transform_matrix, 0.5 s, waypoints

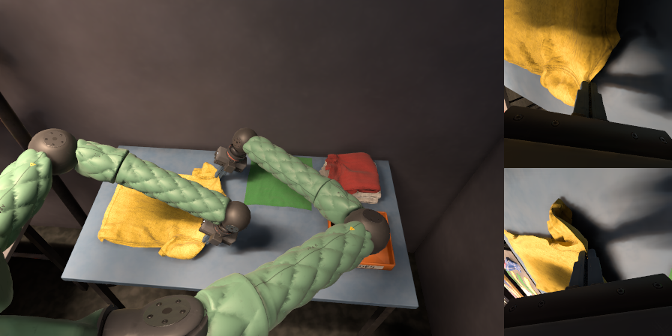R 755 -359 43, 6 51 -86, -16 -85 -51, 3. L 490 -294 44, 18 47 -86, -33 -79 -51, 2. Base. Camera -86 -366 1097, 63 -9 -77, -15 -99 -1
right matrix: 0.985 -0.161 0.057 0.755 -0.167 -0.846 0.506 -0.359 -0.033 -0.508 -0.861 0.043; gripper: 0.003
left matrix: 0.925 -0.334 0.180 0.490 -0.379 -0.795 0.475 -0.294 -0.015 -0.507 -0.862 0.044; gripper: 0.002
base: 0.000 0.000 0.000

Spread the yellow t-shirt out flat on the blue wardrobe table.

right matrix: 0.985 -0.160 0.058 0.755 -0.168 -0.850 0.499 -0.361 -0.030 -0.502 -0.864 0.040; gripper: 0.005
left matrix: 0.927 -0.327 0.183 0.489 -0.374 -0.798 0.472 -0.295 -0.009 -0.506 -0.862 0.040; gripper: 0.000
base: 0.000 0.000 -0.001
